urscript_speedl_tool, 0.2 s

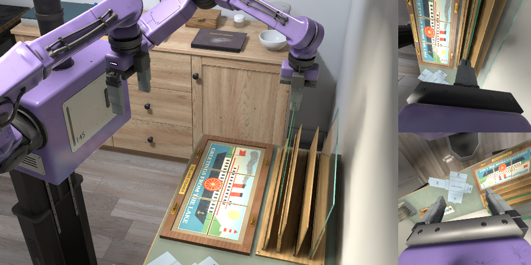R -155 564 902, 0 100 0, 45 0 89, 94. L 258 719 1105, -1 100 0, 97 1 -26, 0. Base. Camera 1068, -1 59 81, 100 1 0

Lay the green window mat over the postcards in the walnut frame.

speedl(in_tool([0.000, 0.000, 0.000, 0.00, 0.00, 0.00]), a=5) # right
rq_move(0) # right
speedl(in_tool([0.000, -0.202, 0.108, 0.25, 0.01, 0.04]), a=5) # left
rq_move(255) # left
set_base([0.000, 0.000, 0.00])
